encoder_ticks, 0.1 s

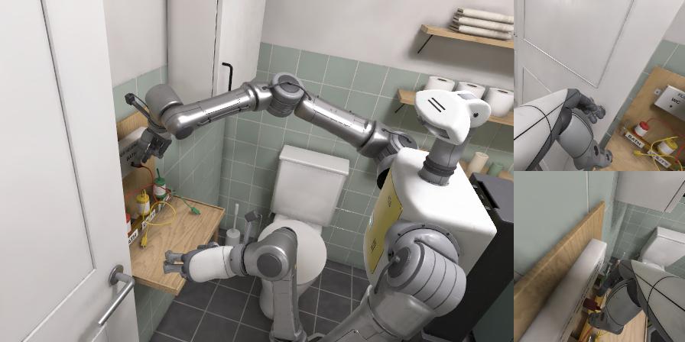R joints 108 23 -96 61 93 -84 156, 822 -14 260, 36 36 -86, 5 -93 -37, 19, tips 14 26 134, 16 76 135, 7 47 74, -11 46 67. L joints 19 11 -11 145 -5 -100 86, 566 222 203, 62 -54 -57, -66 -75 0, 58, tips 13 -14 134, 26 -88 135, 7 -88 135, -11 -44 71. Torso joints 735. Base. Camera 340 728 790, 15 -84 -53, -96 -25 13
3278,2312,950,2739,3104,1096,3822,19,14,26,134,16,76,135,7,47,74,-11,46,67,2264,2174,1928,3695,1987,906,3025,58,13,-14,134,26,-88,135,7,-88,135,-11,-44,71,735,0,0,2048

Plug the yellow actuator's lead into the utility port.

3300,2374,952,2848,3122,1129,3746,20,14,25,135,16,76,135,7,47,76,-11,44,71,2263,2142,1939,3692,1965,906,2993,58,13,-14,134,26,-88,135,7,-87,135,-11,-43,71,735,0,0,2048
